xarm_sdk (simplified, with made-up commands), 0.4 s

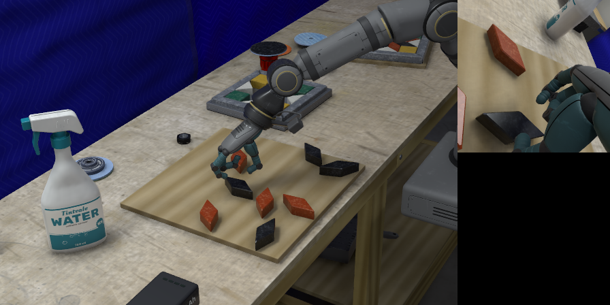R 421 436 50, 0 0 -100, 61 79 0, 26, tips 13 13 90, 13 66 91, 5 36 62. Base. Camera -273 1466 802, 50 -72 -49, -83 -55 -4
arm.set_servo_cartesian([421.4, 436.2, 50.1, 179.9, 0.1, 142.2])
arm.set_gripper_position(271)
arm.move_thumb(13.1, 12.8, 90.3)
arm.move_index(13.3, 65.8, 91.2)
arm.move_middle(5.1, 36.4, 62.0)
base.move(0.0, 0.0, 0.0)

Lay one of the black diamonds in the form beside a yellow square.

arm.set_servo_cartesian([421.0, 436.4, 39.8, 179.9, 0.2, 141.7])
arm.set_gripper_position(272)
arm.move_thumb(13.0, 12.8, 90.2)
arm.move_index(13.4, 65.8, 91.2)
arm.move_middle(5.1, 36.4, 62.3)
base.move(0.0, -0.1, 0.0)
